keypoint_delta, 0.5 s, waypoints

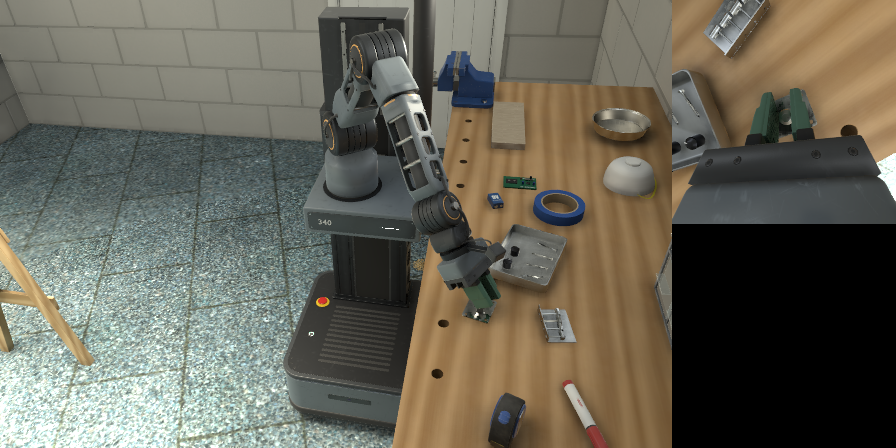R 237 782 782, 47 78 -42, -68 1 -73, 17. Camera 1699, -4 60 80, 100 6 0

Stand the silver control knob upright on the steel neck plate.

R500509500489499487512499512
